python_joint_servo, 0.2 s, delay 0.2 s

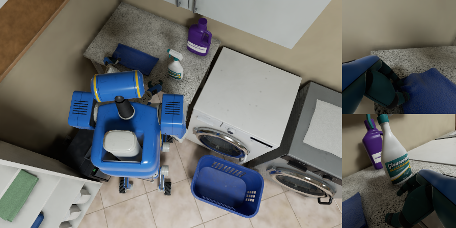R joints -3 12 -57 134 -64 -103 129, 405 -93 900, 83 16 -54, 19 -98 1, 29, tips 15 16 124, 15 78 125, 6 44 74. L joints 10 23 -22 121 -18 -83 109, 581 206 878, 66 -29 -70, -41 -91 0, 7, tips 15 -31 124, 16 -61 125, 6 -44 71. Torso joints 587. Base. Camera -331 -221 2282, 35 1 -94, 4 -100 1
right.servo_j([-0.060, 0.216, -0.996, 2.344, -1.110, -1.803, 2.254])
right.gripper.move(0.029)
right.move_thumb(0.015, 0.016, 0.124)
right.move_index(0.015, 0.078, 0.125)
right.move_middle(0.006, 0.044, 0.074)
left.servo_j([0.170, 0.401, -0.379, 2.107, -0.307, -1.454, 1.910])
left.gripper.move(0.007)
left.move_thumb(0.015, -0.031, 0.124)
left.move_index(0.016, -0.061, 0.125)
left.move_middle(0.006, -0.044, 0.071)
torso.move(0.587)
base.move(0.000, 0.000, 0.000)

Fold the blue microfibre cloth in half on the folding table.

left.servo_j([0.172, 0.401, -0.378, 2.103, -0.305, -1.452, 1.909])
left.gripper.move(0.032)
left.move_thumb(0.016, -0.015, 0.123)
left.move_index(0.016, -0.079, 0.124)
left.move_middle(0.006, -0.043, 0.074)
